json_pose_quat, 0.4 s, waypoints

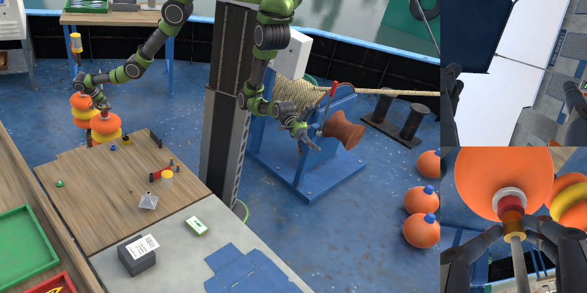R 105 -683 902, -41 -14 -90, 14 -99 9, 23, tips 0 -22 144, 12 18 146, -12 19 146. L 403 521 1432, 59 55 59, 43 40 -81, 126, tips 0 75 145, 12 -74 147, -12 -74 147. Base. Camera 1544 608 2178, -73 -28 -63, -42 90 10
{"right": {"position": [0.105, -0.683, 0.902], "rotation": [0.059, 0.973, 0.056, -0.216], "gripper": 0.023, "thumb": [0.000, -0.022, 0.144], "index": [0.012, 0.018, 0.146], "middle": [-0.012, 0.019, 0.146]}, "left": {"position": [0.403, 0.521, 1.432], "rotation": [0.817, -0.417, 0.182, -0.354], "gripper": 0.126, "thumb": [0.000, 0.075, 0.145], "index": [0.012, -0.074, 0.147], "middle": [-0.012, -0.074, 0.147]}, "base": [0.000, 0.000, 0.000]}

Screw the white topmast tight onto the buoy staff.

{"right": {"position": [0.105, -0.682, 0.902], "rotation": [0.099, 0.949, 0.223, -0.199], "thumb": [0.000, -0.021, 0.144], "index": [0.012, 0.019, 0.145], "middle": [-0.012, 0.020, 0.146]}, "left": {"position": [0.402, 0.522, 1.431], "rotation": [0.814, -0.421, 0.184, -0.356]}}
